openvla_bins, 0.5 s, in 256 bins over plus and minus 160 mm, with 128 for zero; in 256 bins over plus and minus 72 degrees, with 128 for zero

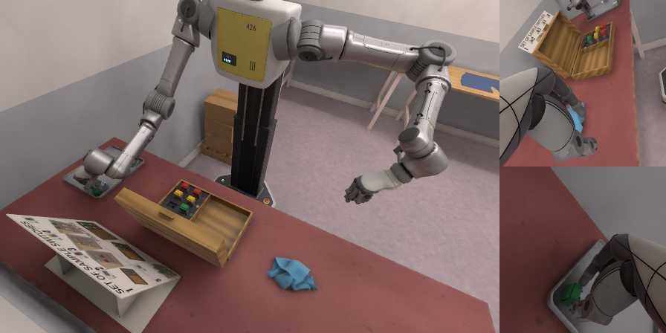R -657 90 959, -7 59 80, -97 -22 8, 12, tips 15 31 134, 16 71 135, 7 48 80, -11 44 71. L 359 110 762, -10 69 71, 99 -1 15, 21, tips 14 -25 134, 17 -76 136, 7 -47 80, -11 -44 71. Base. Camera 847, 10 -69 -71

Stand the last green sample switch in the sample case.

118 125 130 128 128 128 25 128 128 128 128 128 128 129 127 127 128 128 127 128 128 128 128 128 128 50 128 128 128 128 128 128 128 128 128 128 128 128 128 128 128
